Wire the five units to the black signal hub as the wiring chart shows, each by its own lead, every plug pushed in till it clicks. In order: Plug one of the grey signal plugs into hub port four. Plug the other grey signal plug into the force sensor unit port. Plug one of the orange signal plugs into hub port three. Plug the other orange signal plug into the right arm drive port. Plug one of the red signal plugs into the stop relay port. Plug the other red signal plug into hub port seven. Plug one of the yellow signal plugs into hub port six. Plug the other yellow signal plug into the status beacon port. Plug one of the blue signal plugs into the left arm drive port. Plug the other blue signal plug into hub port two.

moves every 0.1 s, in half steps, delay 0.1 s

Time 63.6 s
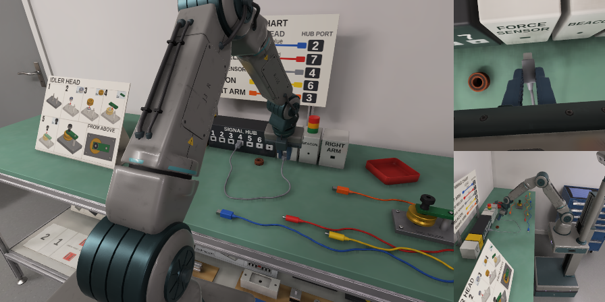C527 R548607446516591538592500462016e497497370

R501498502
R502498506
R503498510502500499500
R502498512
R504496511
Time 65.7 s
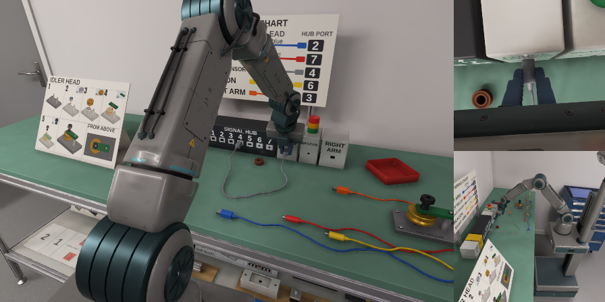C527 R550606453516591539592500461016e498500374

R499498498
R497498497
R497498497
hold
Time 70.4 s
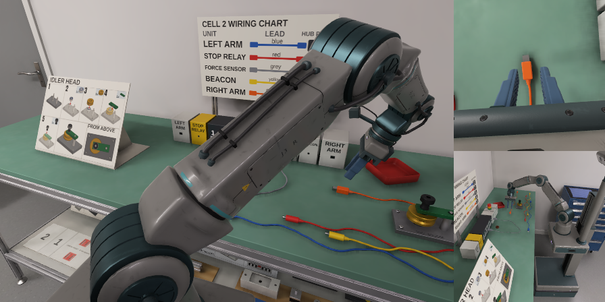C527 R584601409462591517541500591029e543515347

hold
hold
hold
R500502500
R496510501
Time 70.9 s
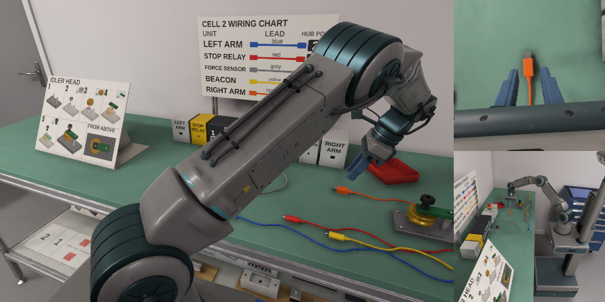C527 R585601408461591516538500592029e544516347

R494522500500502500500
R488538502499504498500e496500508
R487550500
R490550501
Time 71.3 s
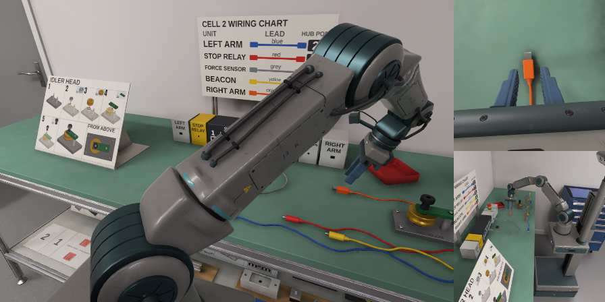C527 R584605408462591517539500592029e544516347

R496544499500502500500
R499530498
R498520501
R500508500
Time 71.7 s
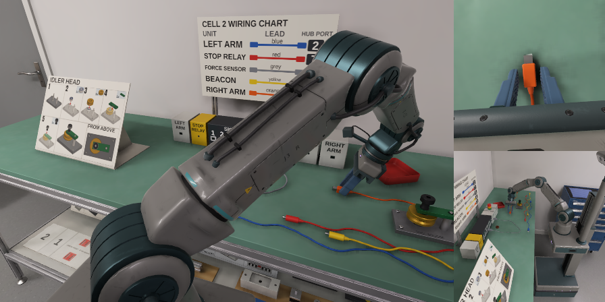C527 R582614408462591517540500591029e545519349

hold
hold
R500502500500500500471
R499500498
R499498498
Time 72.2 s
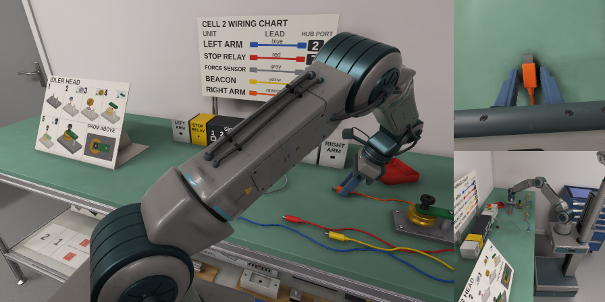C527 R582615408462591517541500591022e545519349

hold
R500488500
R499476503
R493458504500502500500
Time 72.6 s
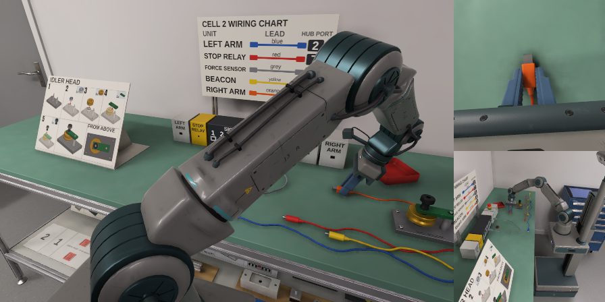C527 R582614408462591517540500591016e545519348

R482448508500506500500
R459448517500512500500
R435456527500520500500
R414468539500526500500
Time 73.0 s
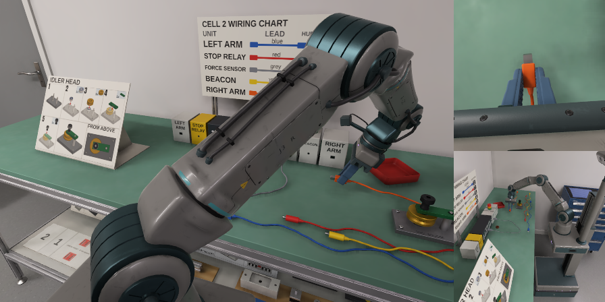C527 R578605410463591519545500590016e541512347

R401474545500530500500
R395478547500532500500
R393480547500534500500
R395480547501534502500
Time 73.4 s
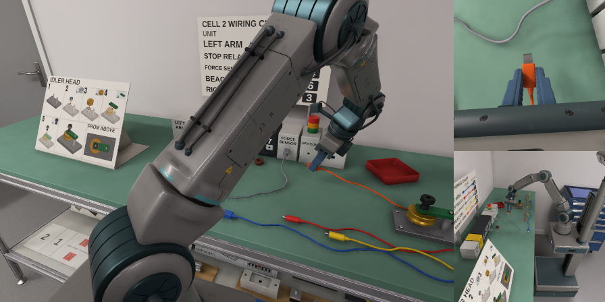C527 R559599419468591525562500578016e528500347

R395480547501532502500
R395480547502532499500
R395480545502534499500
R395478545500534500500
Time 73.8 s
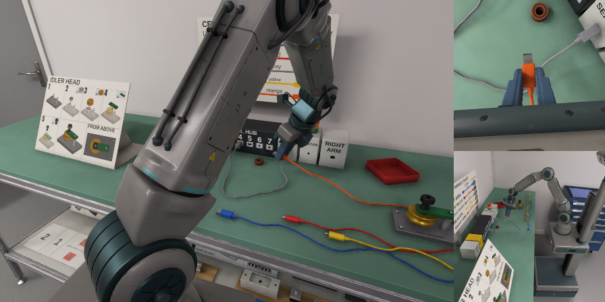C527 R537595428475591533579500561016e514491348

R397478546500532500500
R395478547500532500500
R395480545501532502500
R397480544503534501500
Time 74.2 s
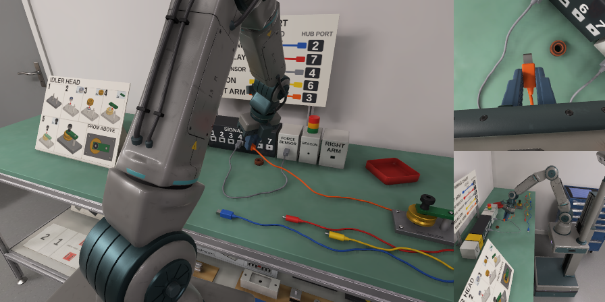C527 R516591438484591537591500541016e499485350

R397480546502534499500
R395478545500534500500
R395478547500532500500
R405482544501534502500
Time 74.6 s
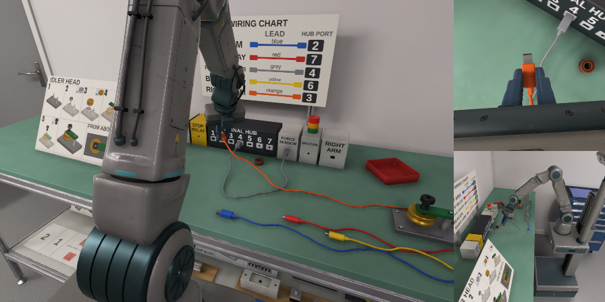C527 R494587447493591540598500518016e484483353

R419490543501534502500
R455506542502534499500
R496524539502534499500
R543544536500534500500
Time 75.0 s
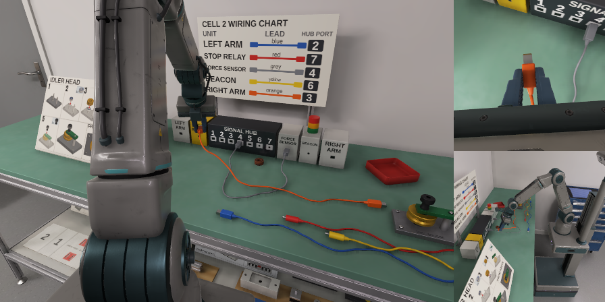C527 R478585456503591541600499494016e470484358

R574556535501532502500
R585562534500530500500
R576562528502526499500
R555558520502520499500
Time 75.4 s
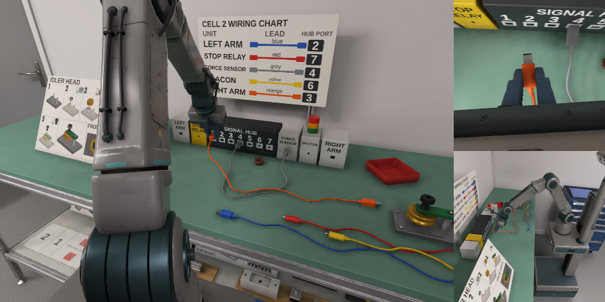C527 R490596463512591539596500471016e469492369

R536550514500512500500
R518536509500506500500
R506522504
hold
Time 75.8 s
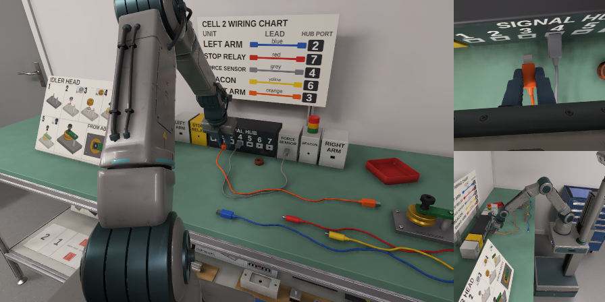C527 R499607467516591538592500462016e470499377

hold
R500500500
hold
hold
R503500503
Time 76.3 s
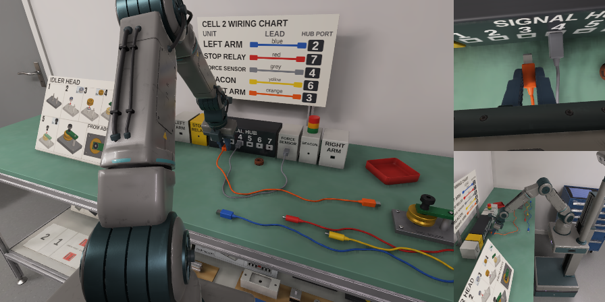C527 R499608467516591538592500462016e470499378

R504500507
R506500511
R504500511
R503498510
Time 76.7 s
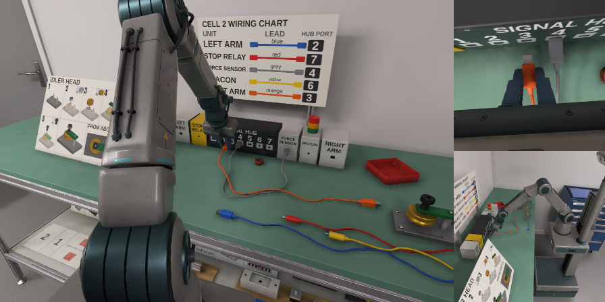C527 R500608468516591538592500462016e470500379

R505498509
R505498509
R506500511
R504500511
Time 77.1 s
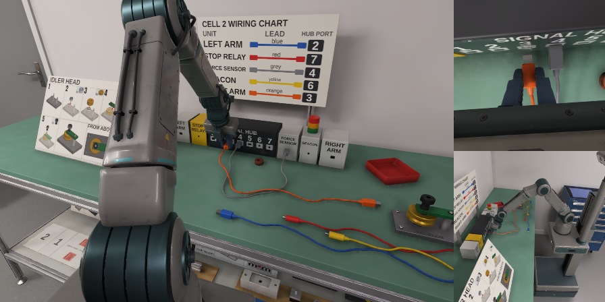C527 R500608470516591538592500462016e471501380

R504500511
R503500510
R504500511
R506500511
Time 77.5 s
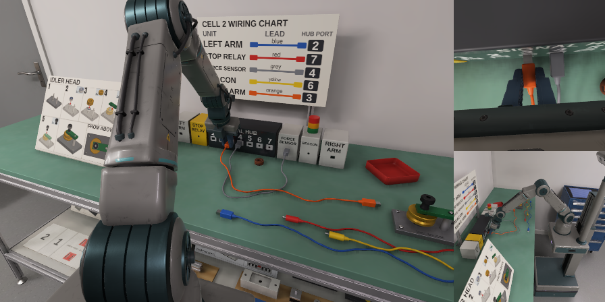C527 R501608473516591538592500462016e472502381

R506500513502500499500
R505500515
R505500515
R506500517504500499500
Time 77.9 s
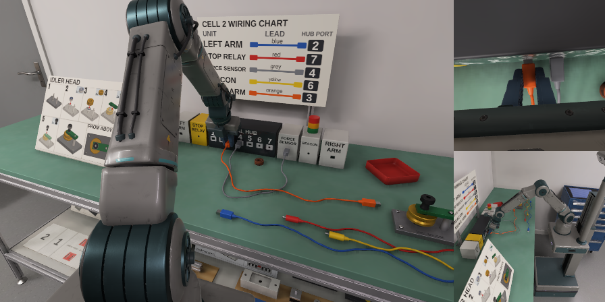C527 R502608474516591538592500461016e472503382

R509502520
R509502522506500498500
R509502520
hold
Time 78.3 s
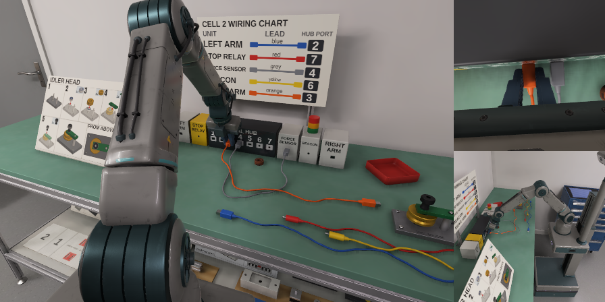C527 R502608475516591538592500461016e472504383

hold
R504502513
R502502508
R501502502
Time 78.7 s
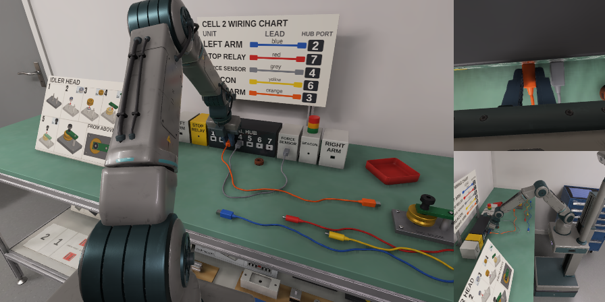C527 R502608475517591538592500461016e472505383

R499502498
R499502498
R499502498502500499500
hold
